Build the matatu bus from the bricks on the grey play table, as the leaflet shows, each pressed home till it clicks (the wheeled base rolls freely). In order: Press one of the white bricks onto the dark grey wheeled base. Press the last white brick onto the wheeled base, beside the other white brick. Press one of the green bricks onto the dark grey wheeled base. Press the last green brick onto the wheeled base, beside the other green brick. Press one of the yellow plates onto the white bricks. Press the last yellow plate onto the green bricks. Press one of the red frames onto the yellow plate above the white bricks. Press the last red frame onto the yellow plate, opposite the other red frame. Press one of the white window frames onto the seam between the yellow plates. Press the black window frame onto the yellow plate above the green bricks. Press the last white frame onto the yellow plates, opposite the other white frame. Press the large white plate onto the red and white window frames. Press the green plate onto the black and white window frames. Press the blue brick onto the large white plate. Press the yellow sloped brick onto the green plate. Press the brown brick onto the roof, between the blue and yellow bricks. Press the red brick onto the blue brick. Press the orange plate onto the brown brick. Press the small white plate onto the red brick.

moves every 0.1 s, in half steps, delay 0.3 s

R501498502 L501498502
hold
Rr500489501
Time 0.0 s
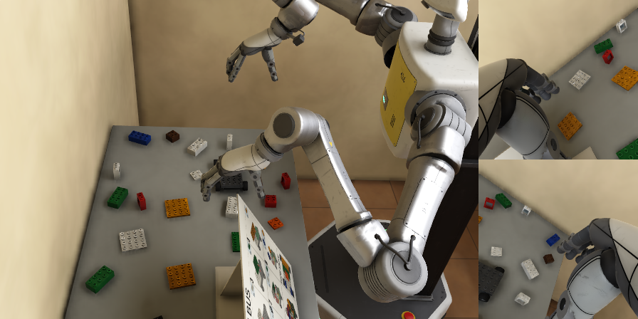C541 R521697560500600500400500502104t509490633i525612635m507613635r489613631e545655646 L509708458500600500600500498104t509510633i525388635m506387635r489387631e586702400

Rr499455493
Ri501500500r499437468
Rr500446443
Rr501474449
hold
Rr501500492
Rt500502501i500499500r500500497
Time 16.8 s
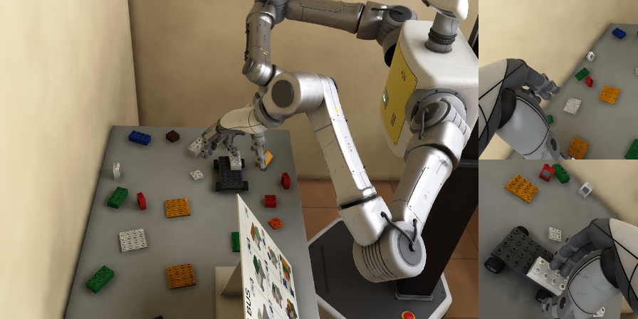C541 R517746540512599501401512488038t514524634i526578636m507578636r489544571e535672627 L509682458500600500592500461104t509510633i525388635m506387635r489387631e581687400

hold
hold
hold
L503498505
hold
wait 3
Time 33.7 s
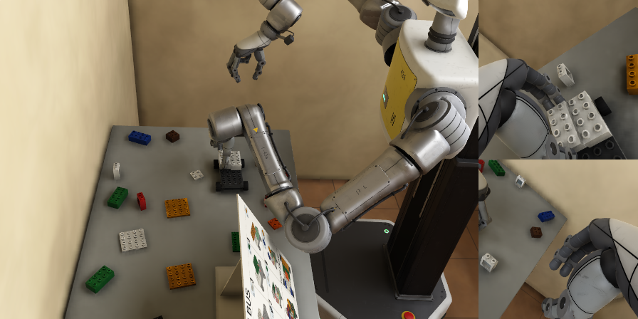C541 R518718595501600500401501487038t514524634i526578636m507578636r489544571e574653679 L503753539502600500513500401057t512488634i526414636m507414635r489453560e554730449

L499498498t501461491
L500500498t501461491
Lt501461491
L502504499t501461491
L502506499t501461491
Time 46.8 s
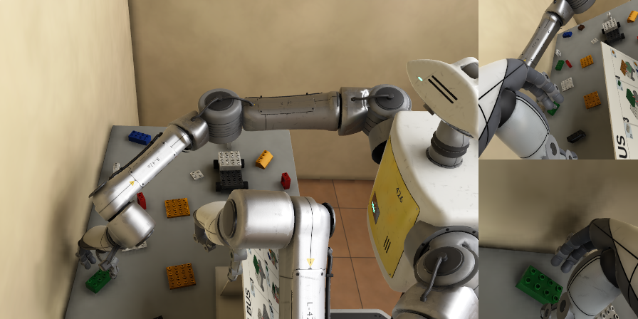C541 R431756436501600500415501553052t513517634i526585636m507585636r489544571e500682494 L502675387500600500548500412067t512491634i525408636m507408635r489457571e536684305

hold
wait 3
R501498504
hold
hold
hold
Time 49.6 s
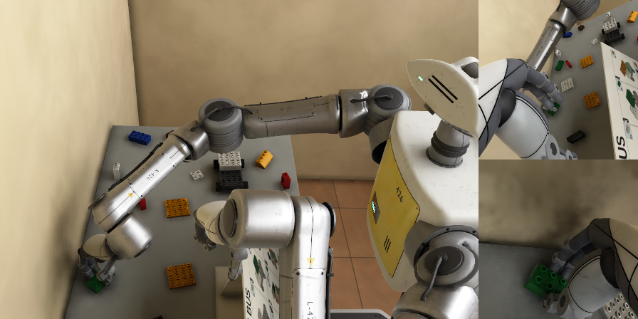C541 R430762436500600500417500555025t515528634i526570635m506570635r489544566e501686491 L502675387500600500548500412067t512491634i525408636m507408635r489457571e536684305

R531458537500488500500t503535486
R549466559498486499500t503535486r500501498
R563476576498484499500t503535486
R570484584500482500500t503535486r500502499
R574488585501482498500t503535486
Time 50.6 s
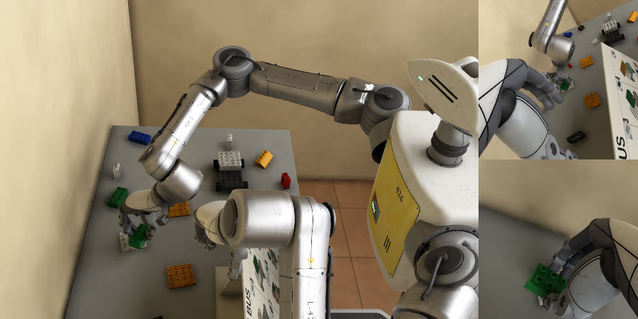C541 R453750463499600499406499534025t515528634i526570635m506570635r489547560e507674530 L502675387500600500548500412067t512491634i525408636m507408635r489457571e537684305

R574488585501484498500t502535487
R572488585501482498500t502535487
R574490585501482498500t502535486
R574490585501482498500t502535486
R572490585501484498500t502535486
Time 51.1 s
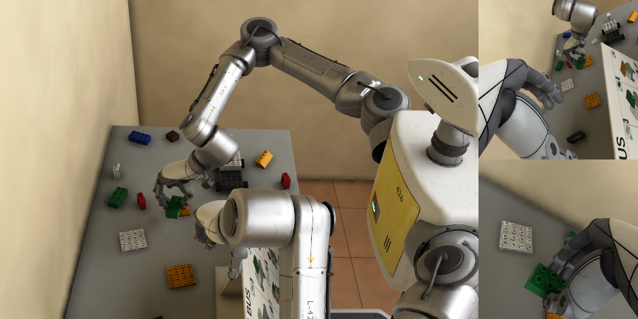C541 R473747486499600499402499518025t515528634i526570635m506570635r489547560e524667557 L502675387500600500548500412067t512491634i525408636m507408635r489457571e536684305

R572494585499484498500t502535487
R573498583498482499500t502535487
R568500577500484500500t502535486
R561502569501486498500t502535486
R543506551501488498500t502535486
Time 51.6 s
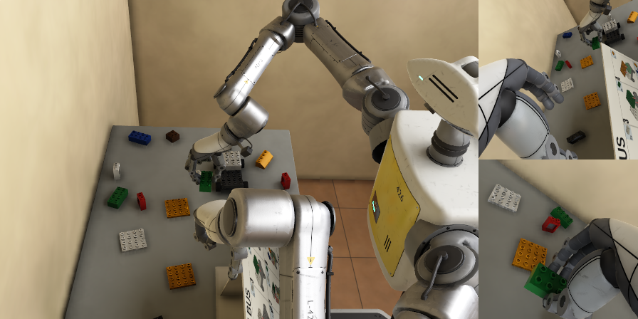C541 R492745509500600498400500502025t515528634i526570635m506570635r489547560e552659578 L502675387500600500548500412067t512491634i525408636m507408635r489457571e536684305

R529506530500492500500t502535487m500483493
R513504512t502535487
Rt502535486
Rt502535486
Rt502535486
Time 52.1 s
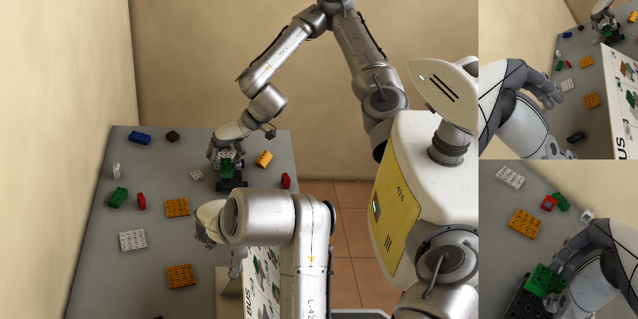C541 R504747523499600499400499491025t515528634i526570635m507570635r489547560e576653585 L502675387500600500548500412067t512491634i525408636m507408635r489457571e536684305

Rt502535486
Rt501535486
Rt501535486
Rt501535486
Rt501535486
Rt501535486
Rt501535486
Rt501535486
R501498496t501535486
R502500494502502501500t501535486
R502502494t501535486
R501506496t501535486
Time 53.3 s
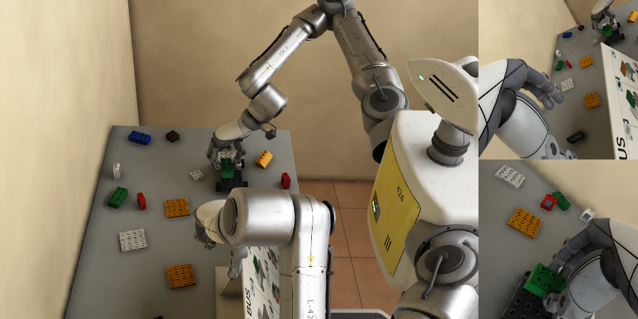C541 R504747523500600499400500491025t515528634i526570635m507570635r489547560e577653585 L502675387500600500548500412067t512491634i525408636m507408635r489457571e536684305

R502514499t501535486
R502520501t501535486
R502520501t501535486
R502516501t501535486
R502510499t501535486
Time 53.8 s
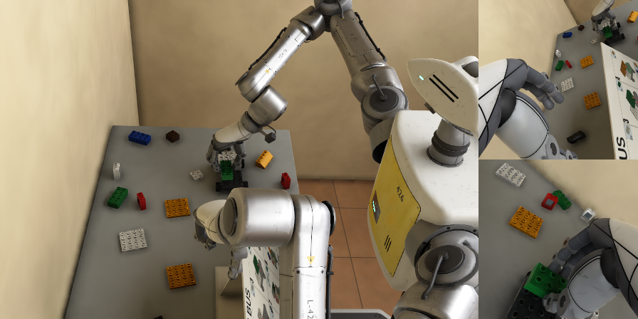C541 R504749522500600499400500492025t515528634i526570635m507570635r489547560e575654585 L502675387500600500548500412067t512491634i525408636m507408635r489457571e536684305

Rt501535486
Rt501535486
Rt501535486
Rt501535486
R502498501t501535486
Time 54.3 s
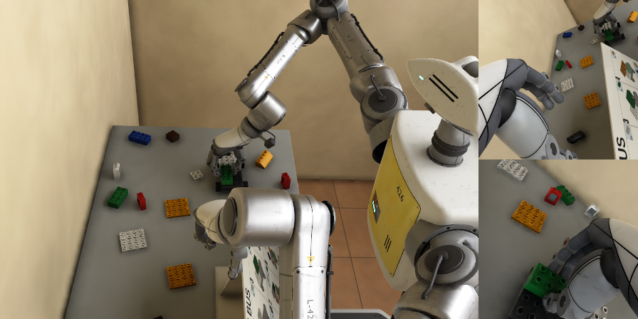C541 R504753522500600499400500492025t515528634i526570635m507570635r489547560e573656585 L502675387500600500548500412067t512491634i525408636m507408635r489457571e536684305

R501498502t501535486
Rt501535486
R502500501t501535486
R502502501t501535486
R502502499t501535486
R502500499t501535486
R500498500t501535487
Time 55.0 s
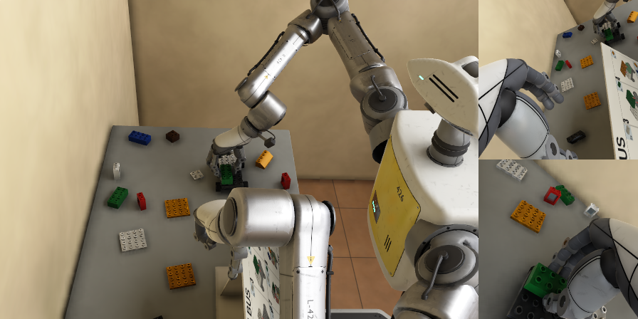C541 R504753522500600499400500492025t515528634i526570635m507570635r489547560e573656585 L502675387500600500548500412067t512491634i525408636m507408635r489457571e536684305

Rt501535487m499482492
R501500498t501535486
R502502499t501535486
R502504499t501535487
R502506499t501535487
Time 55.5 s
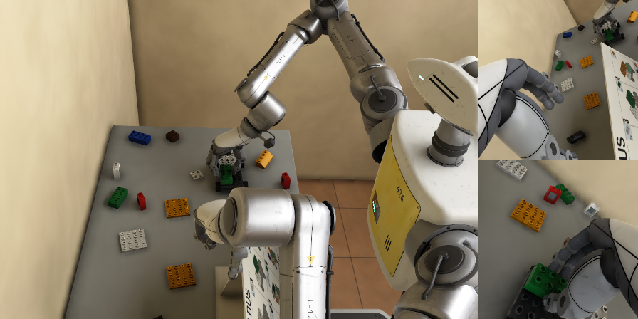C541 R504753523500600499400500492025t515528634i526570635m507570635r489547560e573656585 L502675387500600500548500412067t512491634i525408636m507408635r489457571e536684305

R502506501t501535487
Rt501535487
R502500501t501535487
Rt501535487
R502500501t501535487
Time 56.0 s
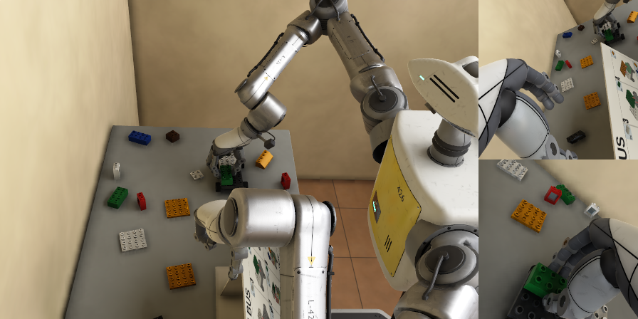C541 R504754522499600499400499492025t515528634i526569635m508570635r489547560e572657585 L503675387500600500548500412067t512491634i525408636m507408635r489457571e536684305

Rt501535487
Rt501535487
Rt501535487
Rt500519495i498490497m499491497
Rt500501500i500499500m500499500
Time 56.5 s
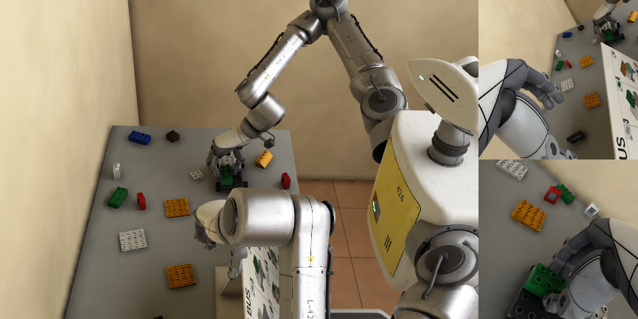C541 R504754522500600499400500492025t515528634i526569635m508570635r489547560e573657585 L502675387500600500548500412067t512491634i525408636m507408635r489457571e536684305

Rt500499500i500501500m500501500
hold
Rt500500499i500501500m500501500
Ri500501500
Rt499496500i500505500m500505500
R502498499t499495500i499507499m500507499r500498505
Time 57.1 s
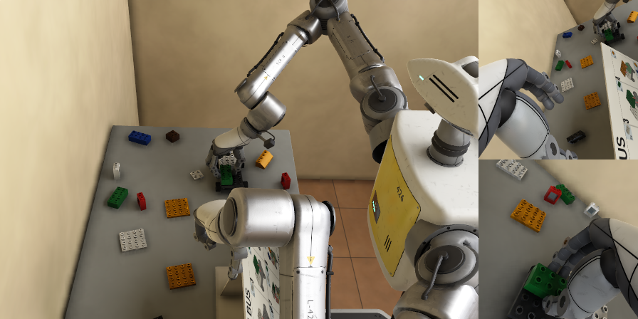C541 R504754522500600499400500492029t514526634i526571635m508572635r489547560e573657585 L502675387500600500548500412067t512491634i525408636m507408635r489457571e536684305

Rt499497501i499505500m499506500r500499505
Rt500500501m499502500r500499506
R502492501t500502500r500499506
R502480501
R507472498501500498500r500498504
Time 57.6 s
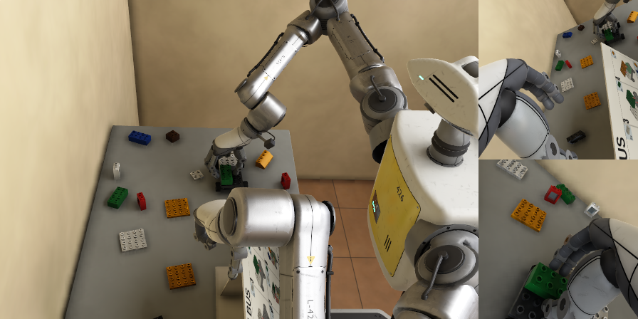C541 R504754522500600499400500492039t514522634i526577635m508577635r489546563e573657585 L502675387500600500548500412067t512491634i525408636m507408635r489457571e536684305

R515474498500500492500
R523480499502500486500
R529488501501500484500
R525502501502500486500
R513518500
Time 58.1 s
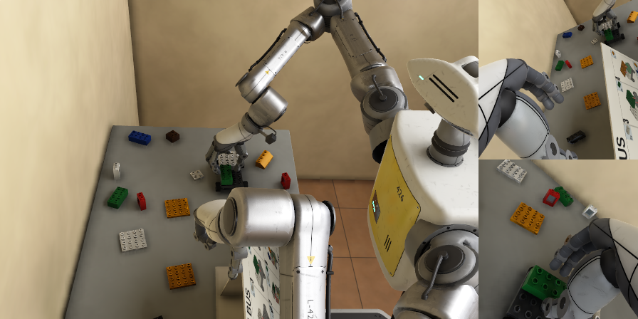C541 R506749522502600500400502492038t514524634i526578635m507578635r489544571e575654585 L502675387500600500548500412067t512491634i525408636m507408635r489457571e536684305

R504526499
R502530499
R504532501499500498500i501504501
R504528501i501506501m500504503
R505508504i501508502m500506504
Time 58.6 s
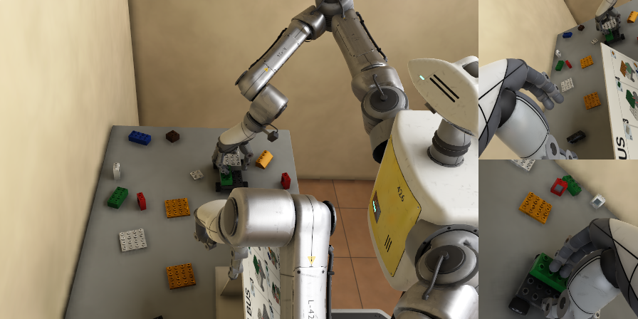C541 R510750523510599501401511492035t514524634i525574635m507576634r489543571e575654585 L503675387500600500548500412067t512491634i525408636m507408635r489457571e536684305

R505476506i501510502m500507504
R503464503i501509502m500507504
R502472499i500502500m500502500
Ri500498499m500498499
Ri500497499
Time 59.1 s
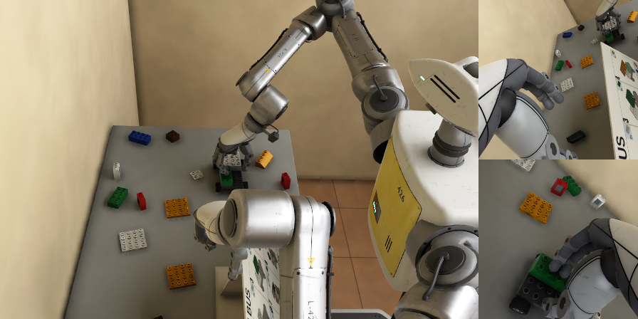C541 R511750522510599501401510492036t514524634i525575635m507576635r489543571e577654585 L502676387500600500548500412067t512491634i525408636m507408635r489457571e536685305

Ri500498500
hold
R502498499
R504492499500500506500
R504484499500500513500
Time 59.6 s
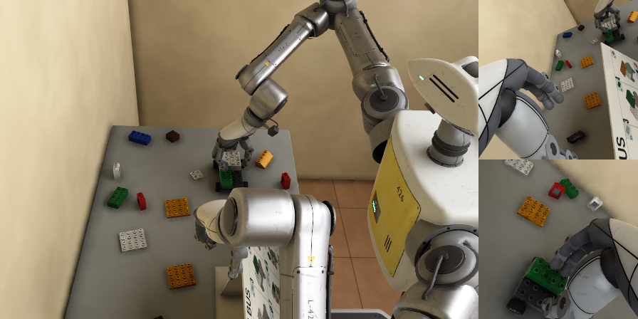C541 R511746523512599501401512492039t514523634i526579635m507578636r489543571e578652585 L502675387500600500548500412067t512491634i525408636m507408635r489457571e536684305

R504480499500500515500
R504482499500500515500
R502490499499500510500
hold
hold
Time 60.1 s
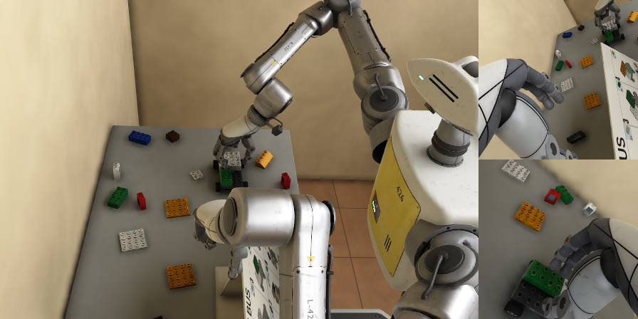C541 R511743523505600500400505492039t514523634i526578636m507578636r489543571e581651586 L502675387500600500548500412067t512491634i525408636m507408635r489457571e536684305

hold
hold
Rt500499500i500501500m500499499
Rt499492502i498510502m499489494
Rt497480502i496522502m499473475
Rt495472500i495529500m499473459
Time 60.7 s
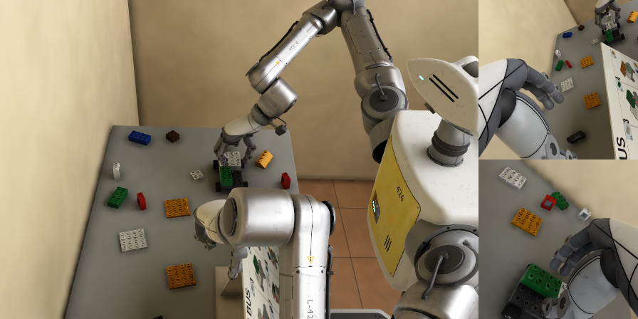C541 R511742523500600500400500492039t514523634i526578636m507578635r489543571e583650586 L502675387500600500548500412067t512491634i525408636m507408635r489457571e536684305

Rt496475498i494524497m502483459
Rt498485497i494513497m502494474
Rm500499487
Rm500499493
Rm500500495
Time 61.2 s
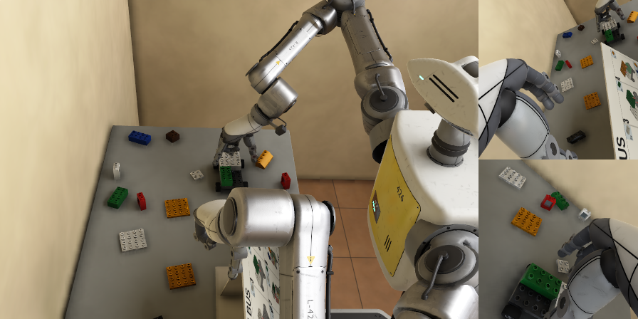C541 R511742523500600500400500492069t509494634i520610635m506548591r489543571e583650586 L502675387500600500548500412067t512491634i525408636m507408635r489457571e536684305

R498498499502502501500t501506501i500497501
R490498497501508502500t502509501i500494501
R479500494501516504500t502511500i500491500
R467502490501524504500t501503500i500492500
R458500487502530507500t500508501i500492501m500500499r500500499e425516485
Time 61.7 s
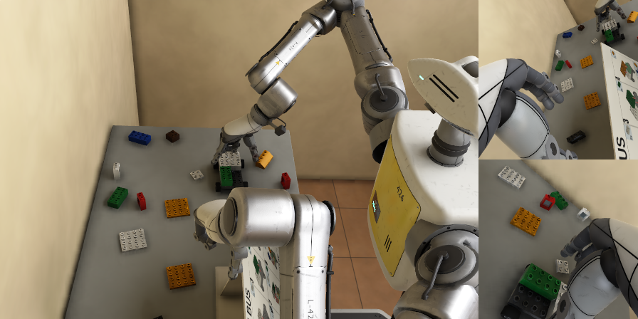C541 R510742523500600501400500493069t509493634i517609635m507547580r489543571e583651586 L502675387500600500548500412067t512491634i525408636m507408635r489457571e536684305

R452500485501534509500t500502500i499500500m500500501r500500501
R450500485501536509500t500501500i500499500m500500501
R452502485501536509500t500512500i501487500m500500498r500500499
R452500485501536509500t501527499i502471499m500500496r500500497
R452500487499536510500t500498499i500503499m500500501r501500500
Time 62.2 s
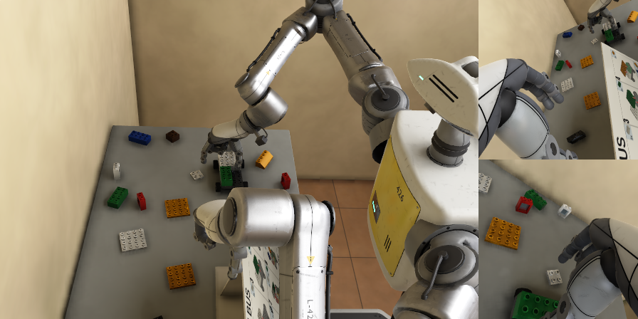C541 R499743520495600501402495519053t511504634i516599636m507547580r489543571e568654583 L502675387500600500548500412067t512491634i525408636m507408635r489457571e536684305

R452502485499536510500t499492499i499511499m500500502r500500501
R452502485500534508500t498484499i499518499r500500502
R452502487500534508500
R454502488499536510500
R454502488496536511500t500499500
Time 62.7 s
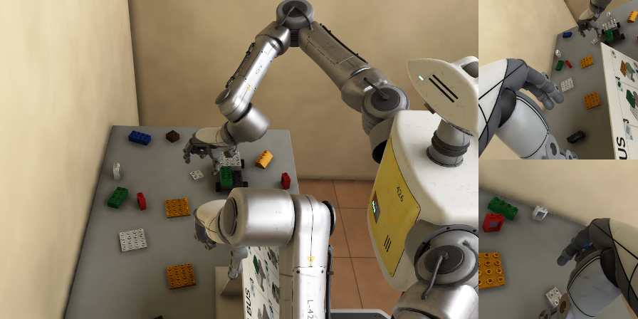C541 R485744516488599504415488551047t512508634i517595636m507547580r489543571e548662576 L502675387500600499548500412067t512491634i525408636m507408635r489457571e536684305

R452502485496534511500
R452502485497534510500
R452502487497534510500
R452502487495534511500
R452502487495534511500
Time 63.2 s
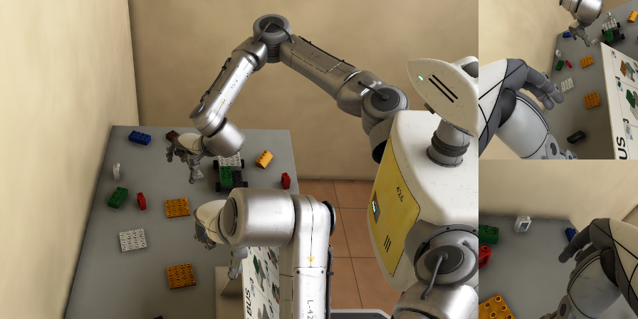C541 R471745513481598506437483576053t511504634i516598635m507547580r489543571e533669566 L502675387500600500548500412067t512491634i525408636m507408635r489457571e536684305

R454502488495534511500
R454502488495534511500e460514452
R454502488493534510500e459498448
R452500487492532512500e465502450
R452500487492532512500e467506450
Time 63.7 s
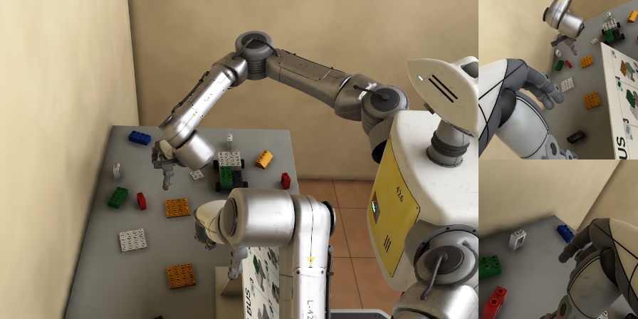C541 R457746510474596508467483593053t511504634i516598635m507547580r489543571e521676554 L502675387500600500548500412067t512491634i525408636m507408635r489457571e536684305

R454502488492534512500e467506444
R454502488492534512500e468506440
R452500487490532512500
R454502488490530512500
R457506489490530512500
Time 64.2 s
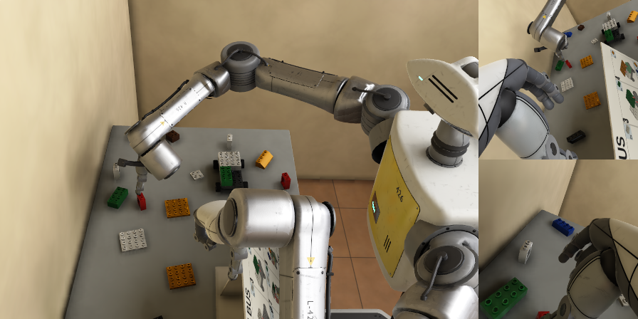C541 R443747507468594511500489599053t511504634i516598635m507547580r489543571e512676540 L502675387500600500548500412067t512491634i525408636m507408635r489457571e536684305

R465516491491526510500
R475528494493518508500
R486534498496510505500
R496530501
R502520501
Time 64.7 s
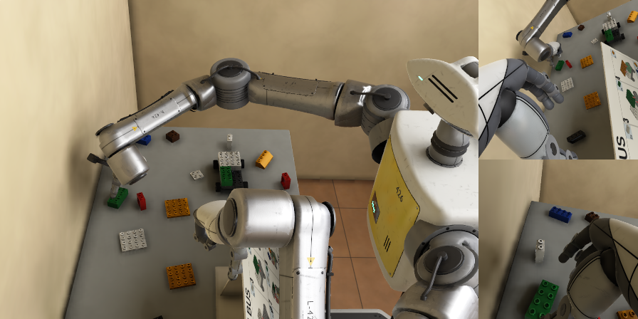C541 R431750504462592512527498596053t511504634i516598635m507547580r489543571e506681527 L502675387500600500548500412067t512491634i525408636m507408635r489457571e536684305

hold
hold
hold
hold
hold
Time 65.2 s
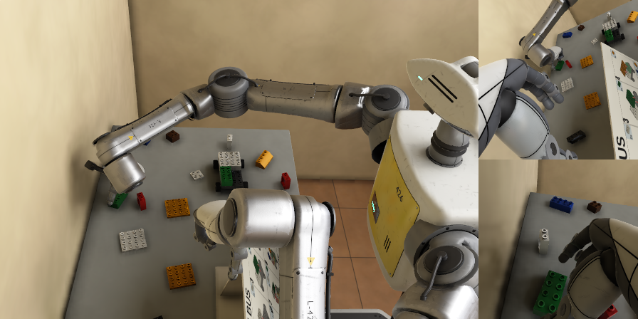C541 R430756503461591512530500595053t511504634i516598635m507547580r489543571e505685523 L502675387500600500548500412067t512491634i525408636m507408635r489457571e537684305

R501498502
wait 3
R503506503
R503518505
R503528505
R503534503
R504530501
R502520501
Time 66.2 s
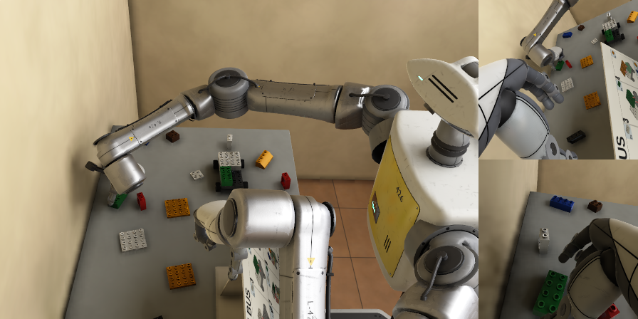C541 R430757504461591512530500595053t511504634i516598635m507547580r489543571e505686523 L502675387500600500548500412067t512491634i525408636m507408635r489457571e536684305

hold
R502502501
hold
hold
R502504501502500501500t501504500i500495500
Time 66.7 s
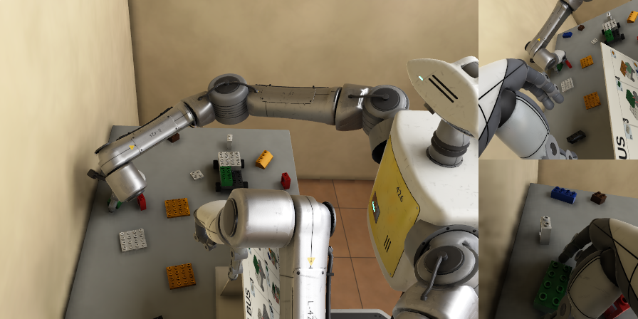C541 R430764504461591512530500595052t511504633i516598635m507547580r489543571e505690522 L503675387500600500548500412067t512491634i525408636m507408635r489457571e536684305

R502504499t501506500i500493500
hold
Rt501507500i500494500
Ri500494500
hold
Rt501506501i500495500
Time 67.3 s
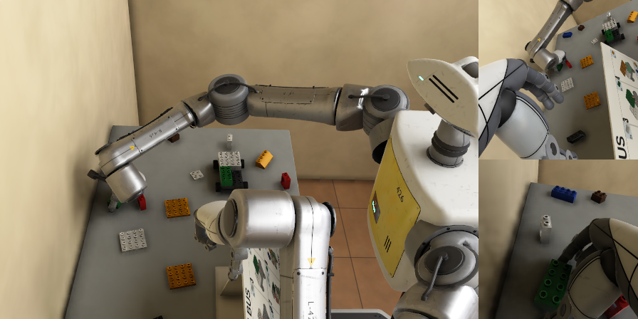C541 R430764504461591512530500595047t511506633i516592635m507547580r489543571e505690522 L503675387500600500548500412067t512491634i525408636m507408635r489457571e536684305

Rt501506501i500495500
hold
Rt500504500i500498500
Rt501511500i501492499m500500498r500500498
Rt501518499i501486498m500500496r500500497
Rt501520499i501485498r500500497
Rt501521499i501485498m500500497r500500497
